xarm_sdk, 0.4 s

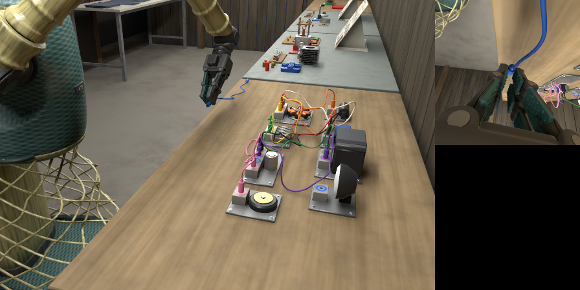R 616 26 98, -19 -71 -67, 93 -36 12, 12. Base. Camera 755 -1140 501, -8 89 -44, 100 10 0
arm.set_servo_cartesian([616.1, 26.1, 97.9, 170.0, 46.8, 61.7])
arm.set_gripper_position(87)
base.move(0.0, 0.0, 0.0)

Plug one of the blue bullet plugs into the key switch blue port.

arm.set_servo_cartesian([636.1, -62.0, 144.6, 161.0, 23.2, 38.0])
arm.set_gripper_position(2)
base.move(-0.1, 0.0, 0.0)
